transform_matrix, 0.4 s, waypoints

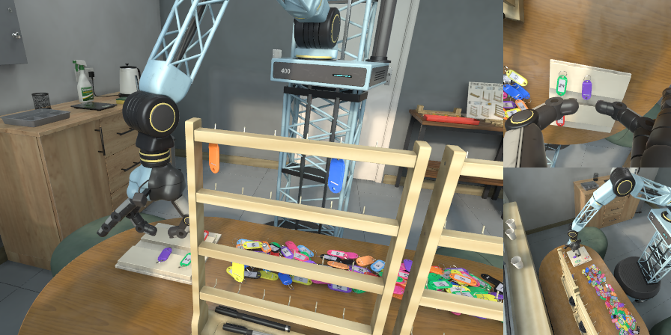R 809 -24 817, -1 0 -100, 42 -91 -1, 26, tips 0 -26 158, 30 125 156, 0 24 160, -30 125 157. Camera 1211 454 1227, -79 -49 -37, -54 84 4
matrix: 0.906 0.423 -0.011 0.809 0.423 -0.906 0.003 -0.024 -0.009 -0.007 -1.000 0.817; gripper: 0.026; thumb: 0.000 -0.026 0.158; index: 0.030 0.125 0.156; middle: 0.000 0.024 0.160; ring: -0.030 0.125 0.157

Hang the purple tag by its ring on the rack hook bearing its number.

matrix: 0.906 0.423 -0.009 0.809 0.423 -0.906 0.002 -0.025 -0.007 -0.006 -1.000 0.759
